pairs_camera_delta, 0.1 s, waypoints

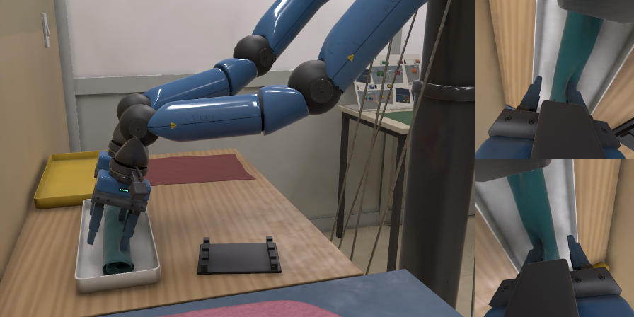R -277 113 1030, -30 94 18, -92 -23 -32, 50. L -241 150 899, -31 93 18, 92 24 32, 50. Base. Camera 434, -1 -96 -28

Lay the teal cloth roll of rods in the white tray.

R: position x=-4 y=+0 z=-1 rotation rx=+0.0 ry=-0.3 rz=+0.1 | L: position x=-4 y=+0 z=-1 rotation rx=-0.1 ry=+0.0 rz=+0.2 | base forward=+0 left=+0 turn_left=+0.0
